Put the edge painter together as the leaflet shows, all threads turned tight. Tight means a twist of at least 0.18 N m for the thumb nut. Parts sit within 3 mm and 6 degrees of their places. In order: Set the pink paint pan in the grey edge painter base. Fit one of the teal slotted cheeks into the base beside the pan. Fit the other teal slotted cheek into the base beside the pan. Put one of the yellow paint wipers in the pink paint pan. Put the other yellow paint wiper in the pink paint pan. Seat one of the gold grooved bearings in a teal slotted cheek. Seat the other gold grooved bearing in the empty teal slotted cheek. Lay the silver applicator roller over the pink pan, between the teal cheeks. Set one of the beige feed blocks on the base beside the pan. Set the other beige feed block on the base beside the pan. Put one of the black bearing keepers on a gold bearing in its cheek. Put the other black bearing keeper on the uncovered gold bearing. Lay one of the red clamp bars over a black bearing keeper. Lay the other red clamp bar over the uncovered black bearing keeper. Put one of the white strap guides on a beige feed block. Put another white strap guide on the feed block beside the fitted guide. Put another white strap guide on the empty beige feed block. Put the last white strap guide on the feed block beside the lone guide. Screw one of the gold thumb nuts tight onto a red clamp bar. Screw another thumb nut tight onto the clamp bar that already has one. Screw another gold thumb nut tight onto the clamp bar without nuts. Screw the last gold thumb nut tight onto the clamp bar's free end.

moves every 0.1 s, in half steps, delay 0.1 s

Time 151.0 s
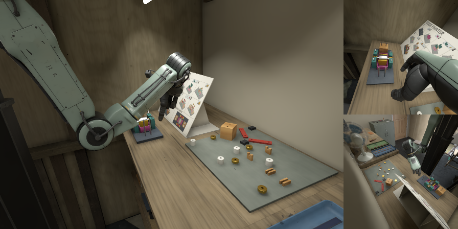C522 R489579444470595501514504599046t519511648i520601650m508552589r487549580e439562378

R615502470499528496500
R617502481500528494500
R618504494500528494500
R619504503500526494500
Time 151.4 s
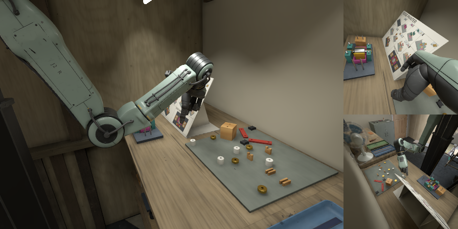C522 R514579439473596507535503594046t519511648i520601650m508552589r487549580e451558378

R619506509500524494500
R618508513500524494500
R613514515500524494500
R603518519500522494500
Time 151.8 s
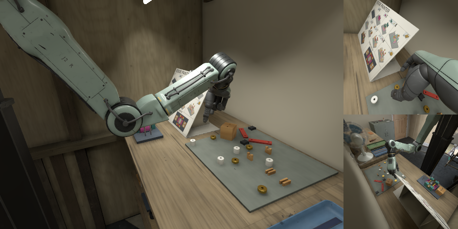C522 R540581441477597512551502586046t519511648i520601650m508552589r487549580e465550382

R581526516500518494500
R557532512500514494500
R532530506
R512522502
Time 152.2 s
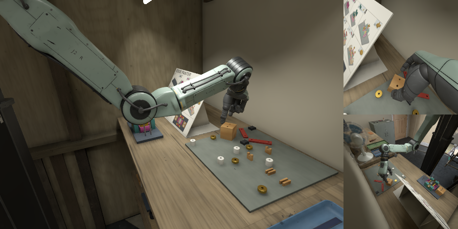C522 R555586444480597514560501580046t519511648i520601650m508552589r487549580e471545384

R502514501
hold
hold
hold
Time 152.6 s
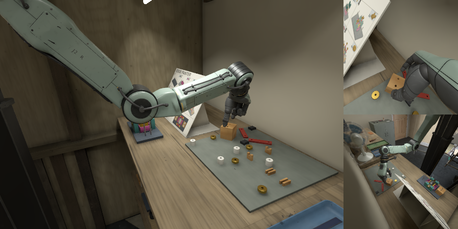C522 R557589445481597514561500579046t519511648i520601650m508552589r487549580e471545384

hold
R498510499t500505500i500496500
R498522499t500506500i500495500
R498534499500498500500t500506500i500495500
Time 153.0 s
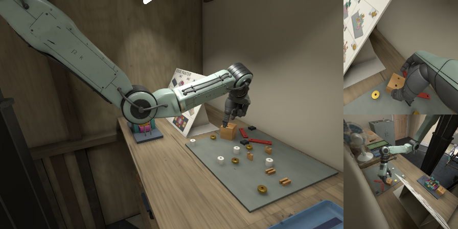C522 R556591445482597514561500579043t520514648i520599650m508552589r487549580e471545384

R500538500t500505500i500495500
R500530500t500504500i500495500
R500518500t500504500i500495500
R500508500t500503500i500495500
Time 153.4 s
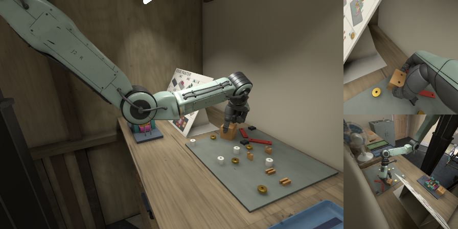C522 R556598445481597514560500580033t519520648i520592650m508552589r487549580e471546384

Rt500498500i500495500
Rt500504500
Rt501513498i501488498m500500497r500500497
Rt501523496i502481496m500500496r500500496
Rt502524496i503480496
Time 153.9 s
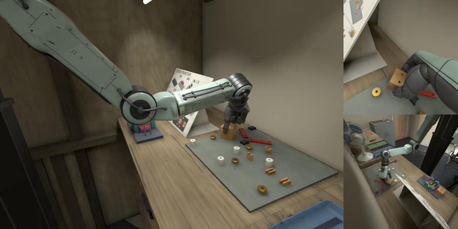C522 R556598445481597514560500580030t520521648i520589650m508552587r487549577e471546384

Rt502525496i503477495m500500496r500500497
Rm500500496r500500497
Rm500500496r500500497
Rm500500496r500501497
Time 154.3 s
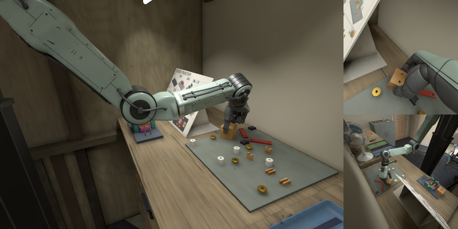C522 R556598445482597514560500580030t520522649i519589650m508552582r487549573e471546384

R500498500m500500496r500501497
R500488500
R494474498500502500500m500501497r500501497
R473462493500504500500
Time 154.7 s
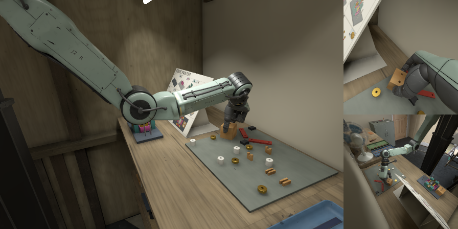C522 R556595445482597514561500579030t520522649i519589650m508553577r487550570e470546383

R449456488500508500500
R433458485500510500500t501524495m500501499r500501498
R423464484500512500500
R416470486499512502500
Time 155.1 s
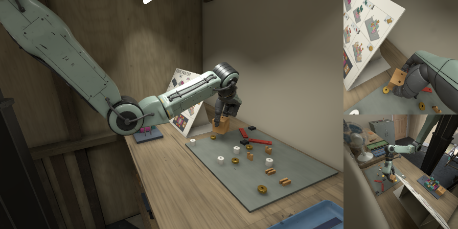C522 R542586442484597516567499574030t519522649i519589650m508554576r487551567e457555380

R408474487499514502500
R401474489499514502500
R393472493499516502500
R389472500499516502500
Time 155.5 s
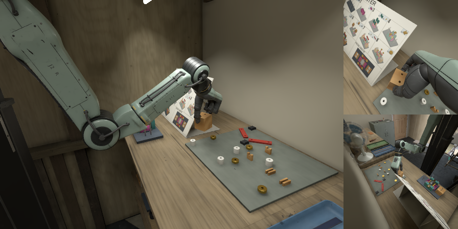C522 R521580439486598517575499566031t519522649i519589650m508554576r487551567e438562376

R388474508499516504500
R390474515501518504500
R391474524501518503500
R393474531499516502500
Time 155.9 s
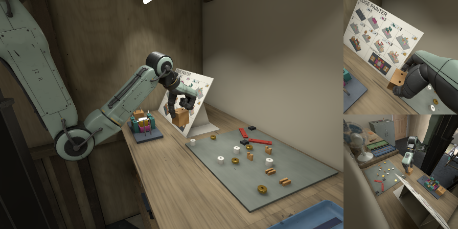C522 R497574442488597520584499555031t519522649i519589650m508554576r487551567e420566370

R402476536499514502500
R412482537499514502500
R418486539499514502500
R422492540501512503500
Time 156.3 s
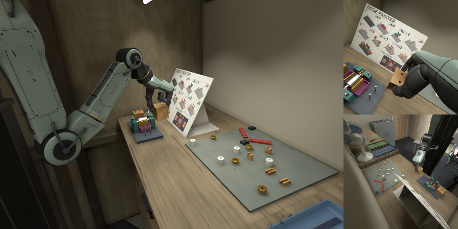C522 R479570449491597520589499545031t519522649i519589650m508554576r487551567e415566368

R429500536501510503500
R445510528499508502500
R464518520499506502500
R484522510
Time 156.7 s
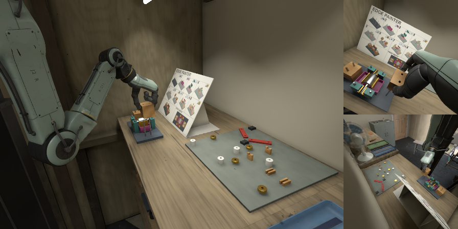C522 R464572457492597521593500537031t519522649i519589650m508554576r487551567e412566366

R496518501
hold
hold
hold
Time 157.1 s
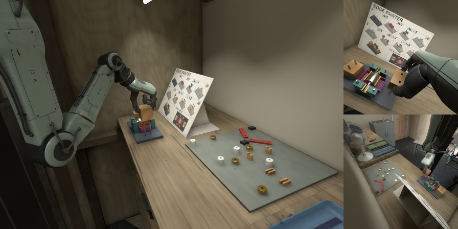C522 R464574457491597521593500538031t519522649i519589650m508554576r487551567e412566364

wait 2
R500500500
R499502502
R499502502499502502500
R499504502
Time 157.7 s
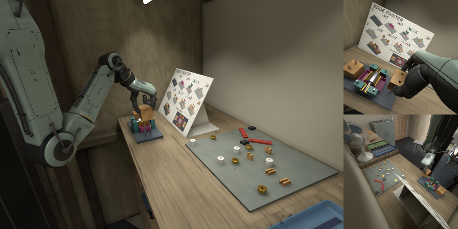C522 R464575457491597521593501537031t519522649i519589650m508554576r487551567e412566365

R500508500
R501508498
R501506498
R500504500
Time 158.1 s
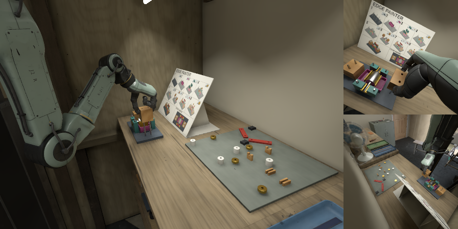C522 R464576457491597521593501537031t519522649i519589650m508554576r487551567e412566364

R500504500
hold
hold
hold
R500512500
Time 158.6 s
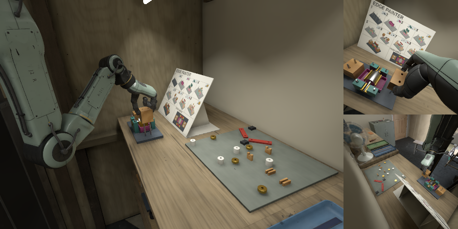C522 R464577457491597521593501537031t519522649i519589650m508554576r487551567e411566363

R500528500
R500546500
R500558500
R500562500
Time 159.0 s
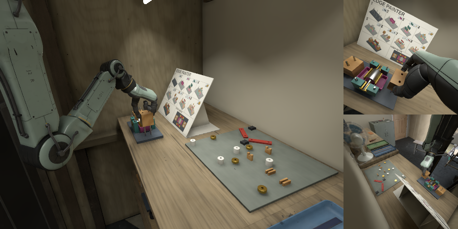C522 R464585457490597521593501537031t519522649i519589650m508554576r487551567e409566359

R501556498
R500540500
R500522500
R500510500
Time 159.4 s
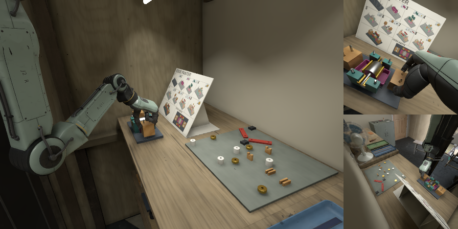C522 R464595457490597521593501537031t519522649i519589650m508554576r487551567e408566356

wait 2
R500500500t502518497i503483497
R500502500t501506499i501494499
Rt500499500i499500500
Ri500501500
Rt500499500
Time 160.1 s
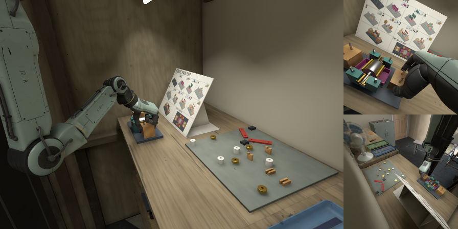C522 R464596457491597521593501537034t519520649i519591650m508554576r487551567e408566355

Ri500501500
Rt500498500i500502500
Rt500494500i500507500m500499504r500499504
R500498500i500506500m500498508r500499506
R500496500t501497500i500503500m500498509r500499507
R500490500t501500500m500499508r500499507
